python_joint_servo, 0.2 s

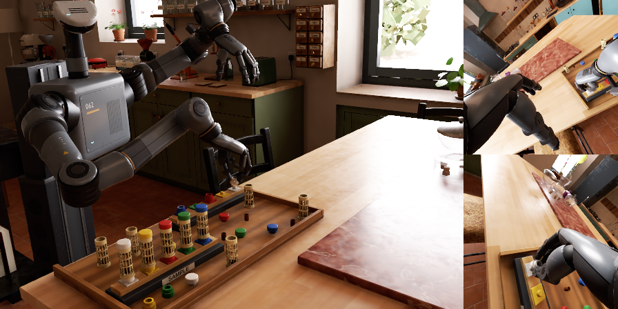R joints 51 41 -49 117 41 -82 48, 563 -12 83, 0 0 -100, 91 42 0, 13, tips 17 31 123, 25 61 125, 6 60 125, -13 42 59. L joints 90 85 -51 105 -84 83 -150, 504 161 334, 0 0 -100, -97 26 0, 96, tips 17 13 122, 29 -106 123, 6 -107 125, -18 -107 121. Torso joints 655. Camera 1047 -1196 549, -37 88 -30, 93 37 -4
right.servo_j([0.891, 0.720, -0.862, 2.049, 0.724, -1.425, 0.838])
right.gripper.move(0.013)
right.move_thumb(0.017, 0.031, 0.123)
right.move_index(0.025, 0.061, 0.125)
right.move_middle(0.006, 0.060, 0.125)
right.move_ring(-0.013, 0.042, 0.059)
left.servo_j([1.572, 1.477, -0.897, 1.825, -1.467, 1.454, -2.612])
left.gripper.move(0.096)
left.move_thumb(0.017, 0.013, 0.122)
left.move_index(0.029, -0.106, 0.123)
left.move_middle(0.006, -0.107, 0.125)
left.move_ring(-0.018, -0.107, 0.121)
torso.move(0.655)

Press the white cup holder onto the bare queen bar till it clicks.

right.servo_j([0.890, 0.718, -0.862, 2.047, 0.723, -1.422, 0.839])
right.gripper.move(0.000)
right.move_thumb(0.017, 0.035, 0.122)
right.move_index(0.025, 0.058, 0.124)
right.move_middle(0.006, 0.057, 0.123)
left.servo_j([1.571, 1.478, -0.897, 1.826, -1.466, 1.454, -2.613])
